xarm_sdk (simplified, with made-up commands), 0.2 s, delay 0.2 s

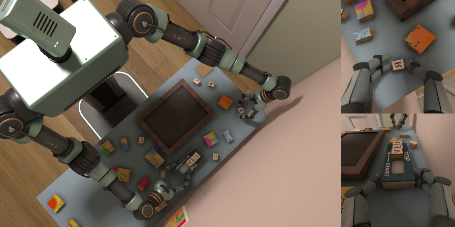R 532 47 26, -8 88 -47, 100 10 1, 59, tips 0 -39 145, 12 37 147, -12 39 146. L 498 435 29, -14 -50 -86, -83 52 -17, 28, tips 0 22 146, 12 -22 146, -12 -22 147. Base. Camera 478 39 1361, -13 11 -99, 64 77 0
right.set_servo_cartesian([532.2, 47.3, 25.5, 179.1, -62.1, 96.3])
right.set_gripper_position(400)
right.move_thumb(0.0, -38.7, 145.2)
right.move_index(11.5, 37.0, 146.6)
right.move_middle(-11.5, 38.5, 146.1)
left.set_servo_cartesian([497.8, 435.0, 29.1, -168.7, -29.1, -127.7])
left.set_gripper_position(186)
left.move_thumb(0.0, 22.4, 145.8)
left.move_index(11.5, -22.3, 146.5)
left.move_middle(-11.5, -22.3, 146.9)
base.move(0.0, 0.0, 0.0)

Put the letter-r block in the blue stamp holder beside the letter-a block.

right.set_servo_cartesian([531.6, 47.3, 24.3, 180.2, -61.9, 95.4])
right.set_gripper_position(300)
right.move_thumb(0.0, -14.2, 139.8)
right.move_index(11.5, 18.1, 143.6)
right.move_middle(-11.5, 16.1, 141.6)
left.set_servo_cartesian([497.9, 434.4, 25.7, -168.7, -29.0, -127.6])
left.set_gripper_position(102)
left.move_thumb(0.0, 14.4, 144.3)
left.move_index(11.5, -15.8, 145.5)
left.move_middle(-11.5, -14.9, 145.5)
base.move(0.1, -0.2, 0.0)
